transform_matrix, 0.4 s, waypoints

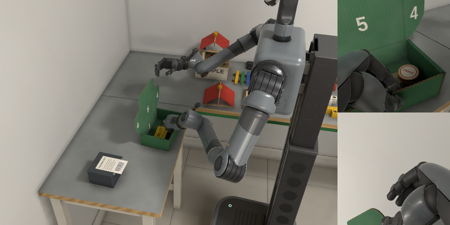R 559 -172 252, 8 99 -8, 98 -7 19, 28, tips 17 25 123, 26 69 125, 6 70 124, -15 70 121. L 446 -16 56, -3 -50 -87, -99 10 -3, 0, tips 17 -38 123, 24 -53 124, 6 -52 125, -13 -51 121. Base. Camera 82 1265 1152, 24 -76 -61, -96 -30 -1
right matrix: -0.179 0.980 0.081 0.559 0.094 -0.065 0.993 -0.172 0.979 0.186 -0.081 0.252; gripper: 0.028; thumb: 0.017 0.025 0.123; index: 0.026 0.069 0.125; middle: 0.006 0.070 0.124; ring: -0.015 0.070 0.121
left matrix: -0.096 -0.995 -0.027 0.446 -0.861 0.097 -0.500 -0.016 0.500 -0.025 -0.866 0.056; gripper: 0.000; thumb: 0.017 -0.038 0.123; index: 0.024 -0.053 0.124; middle: 0.006 -0.052 0.125; ring: -0.013 -0.051 0.121
base: 0.000 0.000 0.000

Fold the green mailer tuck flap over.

right matrix: -0.178 0.980 0.089 0.579 0.096 -0.073 0.993 -0.105 0.979 0.185 -0.081 0.246; gripper: 0.026; thumb: 0.017 0.026 0.123; index: 0.026 0.067 0.124; middle: 0.006 0.069 0.124; ring: -0.015 0.069 0.121
left matrix: -0.095 -0.995 -0.028 0.446 -0.860 0.096 -0.501 -0.016 0.501 -0.023 -0.865 0.056; thumb: 0.019 -0.054 0.117; index: 0.024 -0.047 0.122; middle: 0.006 -0.046 0.122; ring: -0.013 -0.047 0.119
base: 0.000 0.000 -0.001
